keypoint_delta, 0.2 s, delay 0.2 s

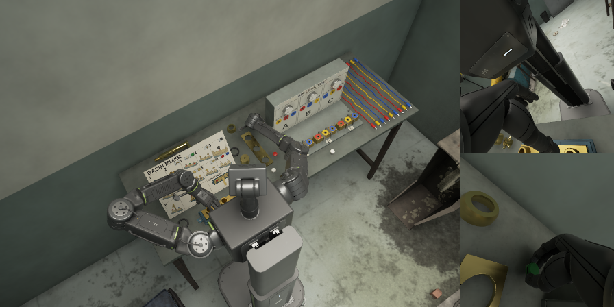R 4 1663 1194, 17 98 3, -13 0 99, 17, tips 13 25 105, 20 54 106, 5 55 105, -8 34 49, -18 34 44. L -221 1473 626, 0 100 1, -85 -1 52, 78, tips 12 7 104, 18 -82 106, 4 -85 105, -10 -85 102, -24 -85 87. Base. Camera 1692, -7 85 52, 100 8 0

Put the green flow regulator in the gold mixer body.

R495472420500501529491501495t501513496i499493498m499493498r500501498l500501498 L501500499503500498495500503t500500500i500497499m500500500r500500500l500500500 B500500500
